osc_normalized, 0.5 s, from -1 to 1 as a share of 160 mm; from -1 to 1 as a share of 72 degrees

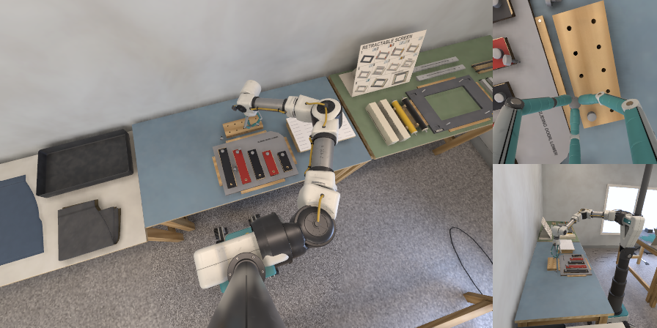R 640 -237 76, 0 0 -100, 70 -71 0, 12, tips 0 -12 198, 10 7 198, -11 6 198. Base. Camera 32 -25 1140, 34 -11 -93, -30 -95 0

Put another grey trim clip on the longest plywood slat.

[-0.478, 0.324, 0.005, 0.000, 0.000, 0.000, 0.71, 0.000, 0.000, 0.000, 0.000, 0.000, 0.000, -0.001, -0.006, -0.004, 0.000, 0.000, 0.000]
